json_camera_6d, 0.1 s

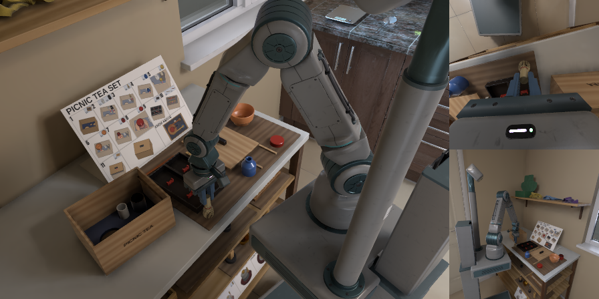R -51 139 1024, 3 73 68, -73 47 -48, 17. Base. Camera 892, -3 -73 -68
{"arm": {"position": [-0.051, 0.139, 1.024], "rotation": [0.678, 0.487, -0.551, -0.735, 0.475, -0.485], "gripper": 0.017}, "base": [0.000, 0.000, 0.000]}

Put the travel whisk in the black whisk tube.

{"arm": {"position": [-0.056, 0.110, 0.997], "rotation": [0.679, 0.488, -0.548, -0.734, 0.469, -0.492], "gripper": 0.000}, "base": [0.000, 0.000, 0.000]}
